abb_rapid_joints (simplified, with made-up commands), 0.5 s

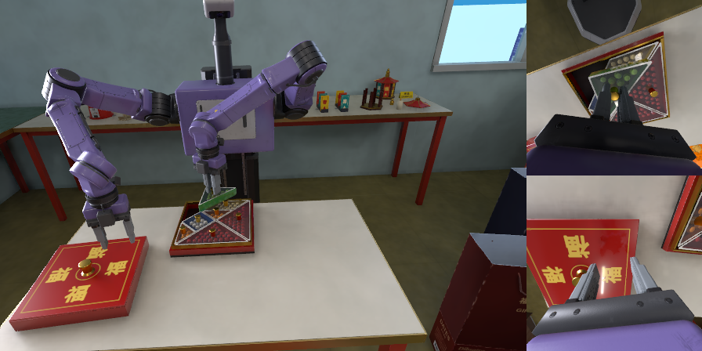R joints 131 47 34 101 -44 -75 41, 508 -290 93, -1 0 -100, -26 97 1, 57. L joints 129 3 65 116 -40 -68 81, 309 -52 114, 0 1 -100, 52 85 1, 17. Torso joints 684. Base. Camera 1137 66 606, -88 5 -48, 7 100 -3
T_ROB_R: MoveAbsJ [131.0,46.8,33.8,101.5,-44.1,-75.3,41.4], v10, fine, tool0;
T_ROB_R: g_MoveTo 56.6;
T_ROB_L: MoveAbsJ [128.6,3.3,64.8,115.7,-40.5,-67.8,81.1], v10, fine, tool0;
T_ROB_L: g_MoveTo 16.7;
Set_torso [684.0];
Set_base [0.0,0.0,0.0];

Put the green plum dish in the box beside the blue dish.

T_ROB_R: MoveAbsJ [123.9,47.4,35.8,84.6,-40.7,-78.6,27.7], v200, fine, tool0;
T_ROB_L: MoveAbsJ [124.4,-9.8,66.2,104.7,-40.7,-66.5,88.8], v150, fine, tool0;
T_ROB_L: g_MoveTo 0.7;
